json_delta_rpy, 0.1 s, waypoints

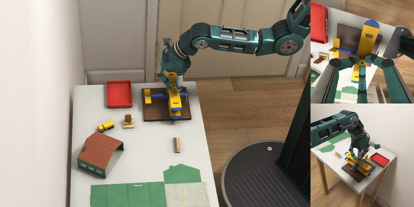R 469 -215 102, 0 0 -100, -78 63 0, 16, tips 0 -16 151, 14 8 152, -14 8 151. Base. Camera 1143 824 1362, -34 -58 -74, -88 47 4

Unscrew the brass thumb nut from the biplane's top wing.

{"arm": {"position": {"x": 0.0, "y": 0.1, "z": 0.7}, "rotation": {"roll": 0.0, "pitch": 0.0, "yaw": -1.5}, "grip": 0.01, "thumb": {"thumb_x": 0.0, "thumb_y": 0.2, "thumb_z": -0.2}, "index": {"index_x": -0.7, "index_y": -0.6, "index_z": -0.2}, "middle": {"middle_x": 0.3, "middle_y": -0.7, "middle_z": -0.2}}, "base": {"forward": 0.3, "left": 0.0, "turn_left": 0.0}}
